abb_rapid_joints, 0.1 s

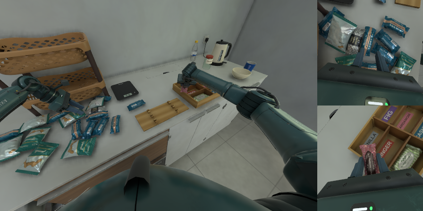R joints 70 30 -70 62 -142 66 57, 712 -283 1025, 60 -22 -77, -35 -94 0, 36. L joints 62 54 -56 69 -83 81 -65, 557 345 1023, 15 -46 -88, -95 -30 0, 33. Torso joints 501. Base. Head -8 44. Camera 112 -12 1433, 71 -10 -70, -14 -99 0
T_ROB_R: MoveAbsJ [70.4,29.6,-69.8,61.7,-141.7,66.1,56.6], vmax, fine, tool0;
T_ROB_R: g_MoveTo 36.4;
T_ROB_L: MoveAbsJ [61.5,54.3,-55.8,69.2,-83.0,80.6,-64.8], vmax, fine, tool0;
T_ROB_L: g_MoveTo 33.0;
Set_torso [500.9];
Set_base [0.0,0.0,0.0];
Set_head [-8.0,44.0];

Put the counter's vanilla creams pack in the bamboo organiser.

T_ROB_R: MoveAbsJ [70.5,29.7,-69.9,62.2,-141.9,66.4,56.9], vmax, fine, tool0;
T_ROB_R: g_MoveTo 35.1;
T_ROB_L: MoveAbsJ [61.3,54.7,-55.6,69.6,-82.9,80.4,-64.8], vmax, fine, tool0;
Set_base [9.1,-1.1,-2.0];
